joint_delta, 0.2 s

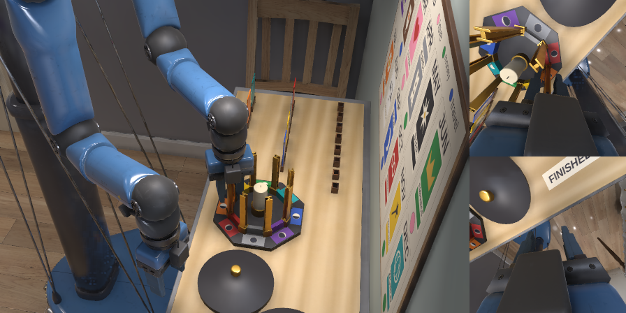R joints 40 -7 118 0 -111 -21, 309 -410 115, 0 0 -100, -34 -94 0, 54. L joints -52 22 79 0 -101 -16, 384 -168 102, 0 0 -100, -93 -38 0, 28. Torso joints 840. Base. Camera 544 -963 989, -13 71 -69, 98 18 0

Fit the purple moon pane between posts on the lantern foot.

R500500500500500500500 L502503564502438498490 B500500500
